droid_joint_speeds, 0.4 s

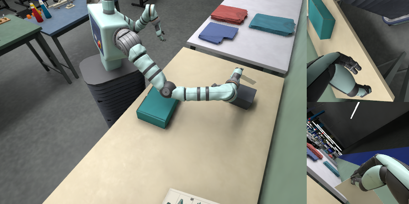R joints 22 51 34 60 136 -75 -55, 544 -574 968, 73 32 -61, 55 26 79, 0, tips 12 36 103, 17 42 105, 2 44 104. L joints 50 19 -33 127 94 -134 -10, 419 15 941, 68 7 -73, 39 81 44, 40, tips 13 -13 105, 18 -66 105, 3 -66 105. Torso joints 217. Base. Camera -152 -948 1579, 26 55 -79, 88 -47 -4

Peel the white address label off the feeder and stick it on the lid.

[-0.02, 0.04, -0.15, 0.31, 0.18, -0.18, 0.22, 1.00, 0.000, 0.000, 0.000, 0.000, 0.000, 0.000, 0.000, 0.000, 0.000, 0.26, -0.06, 0.34, -0.64, 0.22, 0.16, 0.48, 0.50, 0.000, 0.000, 0.000, 0.000, 0.000, 0.000, 0.000, 0.000, 0.000, 0.000, 0.000, 0.000, 0.000]
